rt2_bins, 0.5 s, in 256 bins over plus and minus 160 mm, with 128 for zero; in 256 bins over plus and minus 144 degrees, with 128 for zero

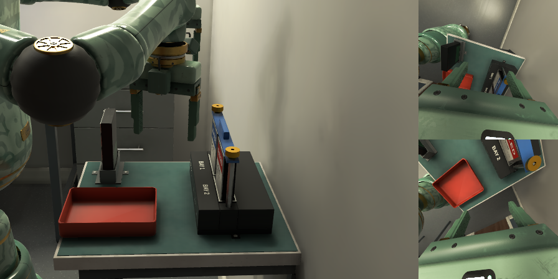R 430 -158 1052, 0 0 -100, 95 -31 0, 87. L 458 189 1099, -1 1 -100, 100 6 -1, 86. Base. Camera 417 -915 1356, 11 91 -39, 99 -10 5

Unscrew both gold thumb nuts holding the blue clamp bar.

0 152 134 127 128 128 74 80 148 112 116 128 128 84 83 128 128 128
